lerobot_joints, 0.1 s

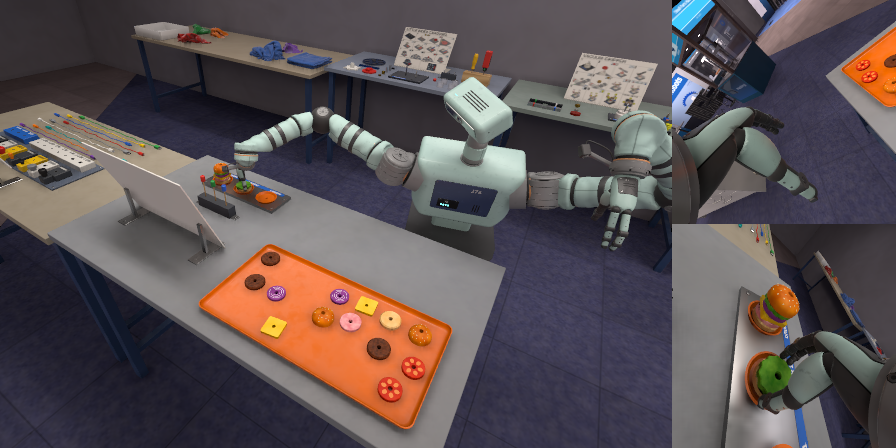R joints 98 133 -111 78 -134 101 -102, 156 -784 41, 0 0 -100, -79 -61 0, 57, tips 13 4 104, 18 73 105, 3 74 105. L joints 124 83 -54 105 141 -128 98, 483 242 331, 0 0 -100, -100 0 0, 81, tips 13 10 103, 18 -89 104, 3 -90 105. Torso joints 136. Base. Camera 1221 -133 782, -77 -20 -61, -28 96 4
{"right_j1.pos": 97.7, "right_j2.pos": 133.2, "right_j3.pos": -111.3, "right_j4.pos": 78.4, "right_j5.pos": -134.2, "right_j6.pos": 100.7, "right_j7.pos": -102.4, "right_grip.pos": 70, "right_thumb_x.pos": 12.6, "right_thumb_y.pos": 4.3, "right_thumb_z.pos": 104.4, "right_index_x.pos": 17.9, "right_index_y.pos": 73.5, "right_index_z.pos": 105.5, "right_middle_x.pos": 3.1, "right_middle_y.pos": 73.6, "right_middle_z.pos": 105.0, "left_j1.pos": 123.7, "left_j2.pos": 83.4, "left_j3.pos": -54.4, "left_j4.pos": 105.3, "left_j5.pos": 140.6, "left_j6.pos": -127.8, "left_j7.pos": 97.7, "left_grip.pos": 100, "left_thumb_x.pos": 12.7, "left_thumb_y.pos": 10.3, "left_thumb_z.pos": 103.3, "left_index_x.pos": 17.8, "left_index_y.pos": -89.0, "left_index_z.pos": 104.3, "left_middle_x.pos": 3.4, "left_middle_y.pos": -89.5, "left_middle_z.pos": 105.2, "t1.pos": 136.3, "forward.pos": 0.0, "left.pos": 0.0, "turn_left.pos": 0.0}

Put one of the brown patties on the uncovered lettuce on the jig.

{"right_j1.pos": 97.7, "right_j2.pos": 133.2, "right_j3.pos": -111.3, "right_j4.pos": 78.5, "right_j5.pos": -134.2, "right_j6.pos": 100.7, "right_j7.pos": -102.4, "right_grip.pos": 78, "right_thumb_x.pos": 12.7, "right_thumb_y.pos": 0.8, "right_thumb_z.pos": 104.4, "right_index_x.pos": 17.9, "right_index_y.pos": 76.8, "right_index_z.pos": 105.4, "right_middle_x.pos": 3.2, "right_middle_y.pos": 77.1, "right_middle_z.pos": 105.0, "left_j1.pos": 123.8, "left_j2.pos": 83.4, "left_j3.pos": -54.4, "left_j4.pos": 105.3, "left_j5.pos": 140.6, "left_j6.pos": -127.8, "left_j7.pos": 97.7, "left_grip.pos": 100, "left_thumb_x.pos": 12.7, "left_thumb_y.pos": 10.3, "left_thumb_z.pos": 103.3, "left_index_x.pos": 17.8, "left_index_y.pos": -89.0, "left_index_z.pos": 104.3, "left_middle_x.pos": 3.4, "left_middle_y.pos": -89.5, "left_middle_z.pos": 105.2, "t1.pos": 136.3, "forward.pos": 0.0, "left.pos": 0.1, "turn_left.pos": 0.0}
